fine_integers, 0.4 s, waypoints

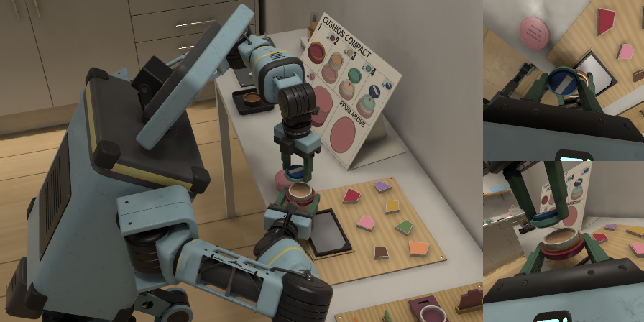R 457 -36 80, 57 82 0, 82 -57 -1, 70. L 457 -2 134, 0 0 -100, 50 -86 0, 58. Base. Camera 74 -1259 1196, 15 77 -61, 97 -23 -5
45650,-3552,7965,-16417,-8468,-16305,7046,45674,-191,13441,-30304,-8173,-25,5844,0,0,0

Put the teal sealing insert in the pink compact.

45649,-3570,7964,-16412,-8466,-16306,6079,45400,-3760,12908,-30346,-8185,-68,4849,-1,-7,0
